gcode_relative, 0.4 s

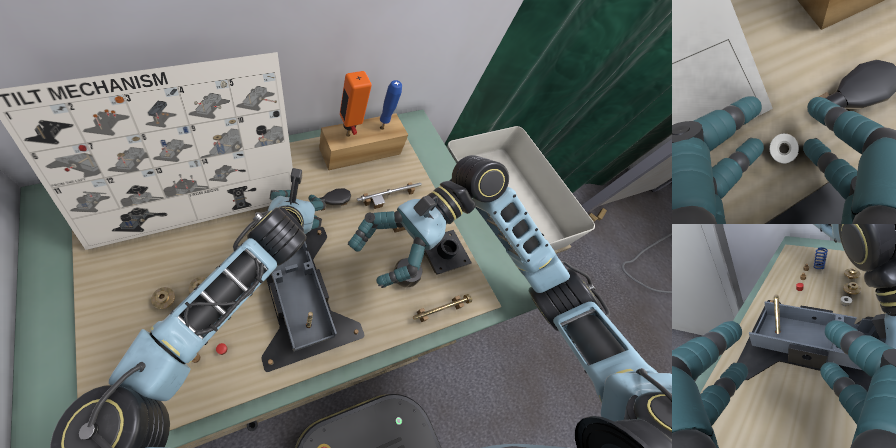R 430 -5 150, -23 87 -43, 97 26 0, 59, tips 19 -38 131, 19 37 131, -19 38 131, -19 -38 131. L 630 58 41, 61 -35 -71, -50 -87 0, 33, tips 19 25 131, 19 -24 131, -19 -25 131, -19 24 131. Base. Camera 253 182 692, 42 -25 -87, -33 -94 11

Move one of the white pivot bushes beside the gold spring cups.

T1 G91 G1 X0.0 Y0.0 Z0.0 A0.0 B0.0 C0.0 S59.6
T2 G91 G1 X-0.1 Y-0.4 Z0.1 A0.0 B0.0 C0.0 S23.2
T2 M100 (thumb) 0.0 -3.2 -0.3
T2 M100 (index) 0.0 5.1 -0.3
T2 M100 (middle) 0.0 5.3 -0.2
T2 M100 (ring) 0.0 -6.0 -0.3
